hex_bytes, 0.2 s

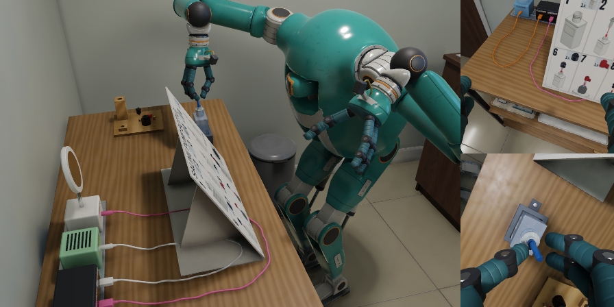R -109 572 1217, -5 98 -19, -72 -16 -67, 16, tips 0 -17 146, 12 16 147, -12 16 147. L 203 486 759, -68 61 -41, -50 3 87, 126, tips 0 75 145, 12 -74 147, -12 -74 147. Base. Camera 1542, -1 55 84, 100 2 0

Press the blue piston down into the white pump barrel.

7FB7E0877800800800DDD800800800800800800800800800800800800800800800000800800800800800800800800800800800800
